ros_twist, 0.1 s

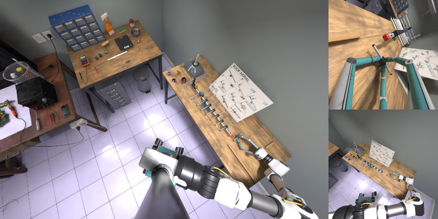R 421 -511 38, 50 76 -40, 84 -31 46, 16, tips 0 -17 198, 7 5 198, -15 9 199. Base. Camera 67 7 1035, 34 14 -93, 36 -93 -1

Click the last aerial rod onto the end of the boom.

twist: {linear: {x: 0.001, y: 0.003, z: -0.049}, angular: {x: 0.00, y: 0.00, z: 0.00}}
gripper: {position: 0.017}
thumb: {thumb_x: 0.000, thumb_y: 0.000, thumb_z: 0.000}
index: {index_x: 0.000, index_y: 0.000, index_z: 0.000}
middle: {middle_x: 0.000, middle_y: 0.000, middle_z: 0.000}
cmd_vel: {linear: {x: 0.000, y: 0.000}, angular: {z: 0.00}}
